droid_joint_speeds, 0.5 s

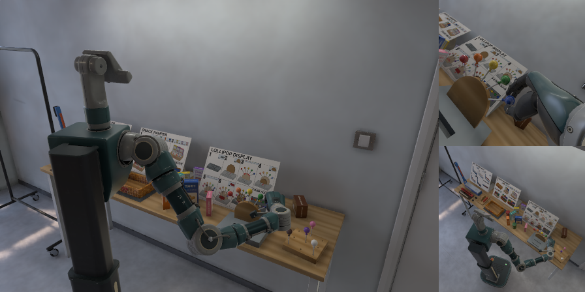R joints -22 33 51 76 115 -59 -84, 371 -574 156, 66 11 -74, 73 9 67, 20, tips 14 27 124, 24 61 125, 6 64 126, -10 43 56, -22 41 51. Torso joints 794. Base. Camera -793 -550 884, 92 16 -36, 17 -98 1

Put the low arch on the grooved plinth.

[0.00, 0.00, 0.00, 0.00, 0.00, 0.00, 0.00, 0.60, 0.002, -0.012, 0.000, 0.000, 0.023, 0.000, 0.000, 0.019, 0.000, 0.001, -0.004, 0.011, -0.001, -0.004, 0.010, 0.000, 0.000, 0.000, 0.000]
